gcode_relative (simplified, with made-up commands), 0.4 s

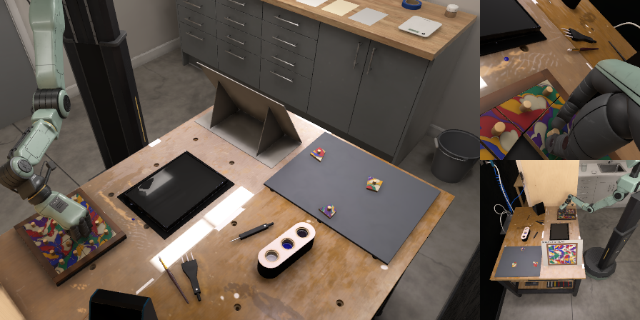R 677 285 44, 0 1 -100, 20 98 1, 0, tips 19 42 149, 21 69 150, 8 52 87, -13 49 77. Base. Camera 1281 890 1027, -71 -13 -69, -18 98 0

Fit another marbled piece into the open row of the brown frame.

G91 G1 X0.1 Y0.6 Z-1.7 A0.0 B0.0 C0.0 S0.4
